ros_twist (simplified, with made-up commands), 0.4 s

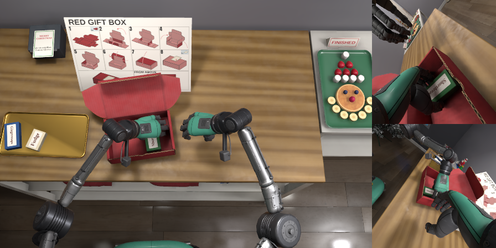R 543 -216 1001, 1 0 -100, 21 98 0, 44, tips 15 18 124, 21 77 125, 4 76 125, -12 77 121, -27 79 109. L 597 -57 883, 25 3 -97, -12 99 0, 50, tips 16 -11 124, 21 -76 126, 4 -76 125, -13 -76 121, -28 -71 109. Base. Camera 209 -161 2164, 31 -1 -95, -3 -100 0

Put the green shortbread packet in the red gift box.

right_twist: {linear: {x: 0.000, y: 0.000, z: 0.000}, angular: {x: 0.00, y: 0.00, z: 0.00}}
right_gripper: {position: 0.044}
right_thumb: {thumb_x: 0.000, thumb_y: 0.000, thumb_z: 0.000}
right_index: {index_x: 0.000, index_y: 0.000, index_z: 0.000}
right_middle: {middle_x: 0.000, middle_y: 0.000, middle_z: 0.000}
right_ring: {ring_x: 0.000, ring_y: 0.000, ring_z: 0.000}
right_little: {little_x: 0.000, little_y: 0.000, little_z: 0.000}
left_twist: {linear: {x: 0.000, y: 0.000, z: 0.000}, angular: {x: 0.00, y: 0.00, z: 0.00}}
left_gripper: {position: 0.061}
left_thumb: {thumb_x: 0.000, thumb_y: 0.015, thumb_z: 0.000}
left_index: {index_x: 0.000, index_y: -0.020, index_z: 0.000}
left_middle: {middle_x: 0.000, middle_y: -0.018, middle_z: 0.000}
left_ring: {ring_x: 0.000, ring_y: -0.020, ring_z: 0.000}
left_little: {little_x: 0.000, little_y: -0.020, little_z: 0.000}
cmd_vel: {linear: {x: 0.000, y: 0.000}, angular: {z: 0.000}}
